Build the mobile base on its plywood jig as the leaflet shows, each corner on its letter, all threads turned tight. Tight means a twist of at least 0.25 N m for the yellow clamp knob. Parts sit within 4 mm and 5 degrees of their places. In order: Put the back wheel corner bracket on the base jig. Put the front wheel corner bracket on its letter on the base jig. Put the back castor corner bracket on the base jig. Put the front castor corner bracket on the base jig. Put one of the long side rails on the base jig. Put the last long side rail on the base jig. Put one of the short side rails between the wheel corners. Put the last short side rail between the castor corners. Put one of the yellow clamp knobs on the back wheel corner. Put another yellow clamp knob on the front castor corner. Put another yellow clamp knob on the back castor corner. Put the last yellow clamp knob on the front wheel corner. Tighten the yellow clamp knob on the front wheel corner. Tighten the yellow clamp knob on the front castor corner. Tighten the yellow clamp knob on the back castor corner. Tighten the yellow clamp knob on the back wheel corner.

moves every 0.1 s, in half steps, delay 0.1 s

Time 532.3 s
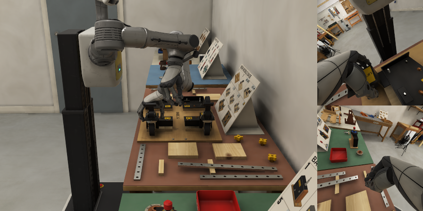C519 R515608574528596495436515425000t518545634i526555636m506556634r489555631e453537548 L486647636505599514600495497080t511496634i525395635m507404635r488404631e516568704

L497496503i500504500
L497486505i500503500
L499474509
L498458513
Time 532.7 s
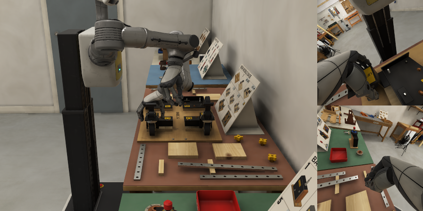C519 R515608574528596495436515425000t518545634i526555636m506556634r489555631e453537548 L486645637505599514600495497082t511498634i525399635m507400635r488400631e517566705

L497446518i500501500
L497448518
L496460514
L499480509
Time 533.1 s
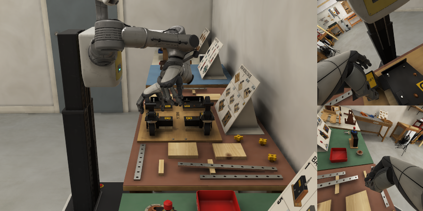C519 R515608574528596495436515425000t518545634i526555636m506556634r489555631e453537548 L486636639505599514600495497082t511498634i525400635m507400635r488400631e519561707

hold
hold
L496498501
hold
